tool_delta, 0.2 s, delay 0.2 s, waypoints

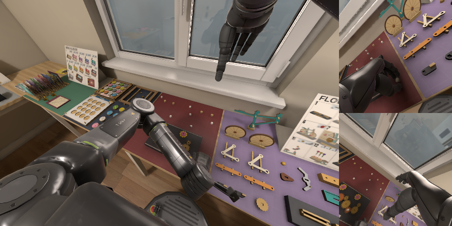R 137 144 300, 0 100 0, 40 0 92, 96, tips 15 -12 123, 21 106 124, 4 106 125, -13 107 122, -28 104 102. L 127 561 159, 0 100 0, -46 0 -89, 20, tips 15 -29 124, 24 -64 126, 6 -64 125, -10 -40 66, -22 -39 59. Camera 576, -2 74 67, 100 3 0

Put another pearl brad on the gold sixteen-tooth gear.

R501500500500500500500 L500500501501499500490t500495500i500505500m500505500r500500500l501500500
